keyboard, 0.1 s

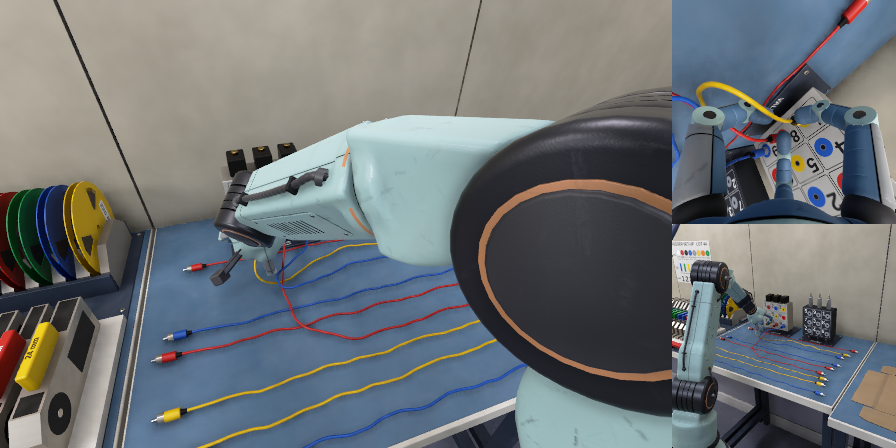R -150 429 484, -19 77 61, -41 -63 66, 27, tips 0 -21 133, 19 11 132, -19 11 133. Base. Head -18 38. Camera 488, 0 62 79, 100 0 0

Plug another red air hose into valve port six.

> a3 r3 s14 k2 q4 l2
